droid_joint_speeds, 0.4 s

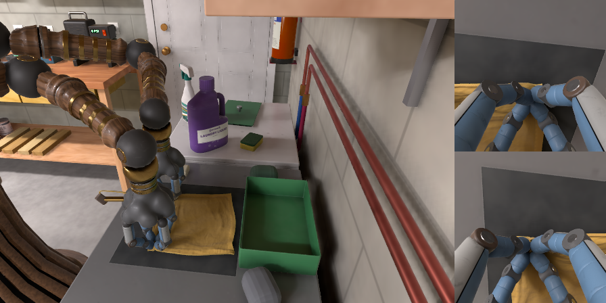R joints -64 82 100 89 98 79 95, 694 -4 16, 0 -1 -100, 52 85 0, 5, tips 0 -13 174, 14 0 173, 0 12 173, -13 1 173. L joints 44 79 -101 105 77 -83 32, 649 170 16, 0 0 -100, -85 52 0, 4, tips 0 13 173, 7 1 171, -1 -10 172, -11 -1 172. Torso joints 324. Base. Camera 1006 -459 610, -21 82 -52, 97 25 0

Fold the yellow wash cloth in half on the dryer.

[0.00, -0.02, 0.01, 0.00, 0.02, -0.01, 0.00, 1.00, 0.000, 0.003, -0.001, 0.000, 0.000, 0.000, 0.000, 0.000, 0.000, 0.001, -0.001, -0.003, 0.00, -0.02, -0.01, -0.01, -0.02, 0.01, 0.00, 1.00, 0.000, 0.000, 0.000, 0.000, 0.000, 0.000, 0.000, 0.000, 0.000, 0.000, 0.000, 0.000, 0.033, 0.000, 0.000, 0.000]
